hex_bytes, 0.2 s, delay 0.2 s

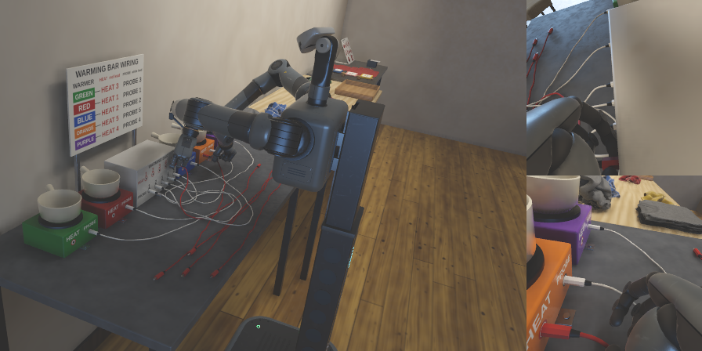R -100 799 1868, -38 91 18, 59 9 80, 9, tips 17 28 108, 26 64 109, 6 44 75, -13 40 66. L -253 738 1620, -23 93 28, 0 -29 96, 2, tips 13 -33 107, 25 -57 110, 6 -45 63, -14 -43 56. Base. Camera 827, 5 41 91, 99 -13 0

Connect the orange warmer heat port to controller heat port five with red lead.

800800800800800800E7B8008008008008008008008008008008008007FB801801800800800EED800800800800800800800800800800800800800800800
